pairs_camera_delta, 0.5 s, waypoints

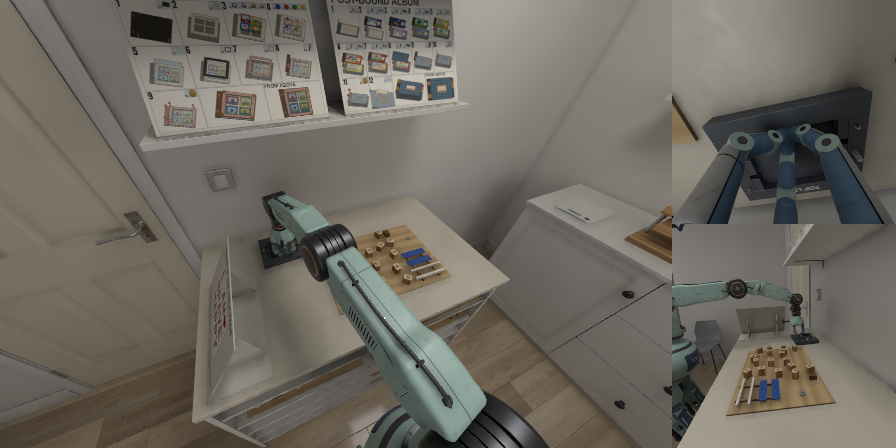R -207 118 921, -2 74 67, -95 -24 22, 0, tips 0 1 142, 5 8 148, -5 8 148. Base. Camera 722, 0 -75 -66

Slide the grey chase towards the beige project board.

position x=+25 y=+37 z=-39 rotation rx=-1.4 ry=+0.4 rz=-0.6 grip=+42 thumb thumb_x=+0 thumb_y=+18 thumb_z=-13 index index_x=-34 index_y=-24 index_z=-34 middle middle_x=+35 middle_y=-25 middle_z=-34 | base forward=-1 left=+0 turn_left=+0.0
